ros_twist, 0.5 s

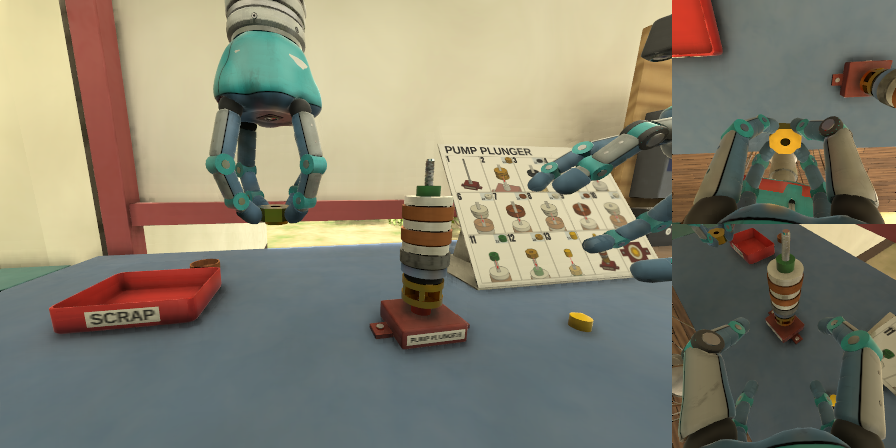R 402 -178 151, 27 72 -64, 51 -67 -54, 96, tips 0 -55 123, 55 0 123, 0 55 123, -55 0 123. L 369 96 159, 1 0 -100, 87 -50 0, 27, tips 0 19 122, 17 0 122, 0 -22 123, -24 0 122. Base. Head 8 10. Camera 170 13 179, 98 14 -17, 14 -99 0

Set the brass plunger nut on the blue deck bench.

right_twist: {linear: {x: 0.041, y: 0.107, z: 0.000}, angular: {x: 0.00, y: 0.00, z: 0.00}}
right_gripper: {position: 0.096}
right_thumb: {thumb_x: 0.000, thumb_y: 0.000, thumb_z: 0.000}
right_index: {index_x: 0.000, index_y: 0.000, index_z: 0.000}
right_middle: {middle_x: 0.000, middle_y: 0.000, middle_z: 0.000}
right_ring: {ring_x: 0.000, ring_y: 0.000, ring_z: 0.000}
left_twist: {linear: {x: -0.027, y: 0.050, z: -0.201}, angular: {x: 0.00, y: 0.00, z: -1.20}}
left_gripper: {position: 0.012}
left_thumb: {thumb_x: 0.000, thumb_y: 0.000, thumb_z: 0.000}
left_index: {index_x: 0.000, index_y: 0.000, index_z: 0.000}
left_middle: {middle_x: 0.000, middle_y: 0.000, middle_z: 0.000}
left_ring: {ring_x: 0.000, ring_y: 0.000, ring_z: 0.000}
cmd_vel: {linear: {x: 0.000, y: 0.000}, angular: {z: 0.000}}
head: {pan: 0.00, tilt: 0.00}
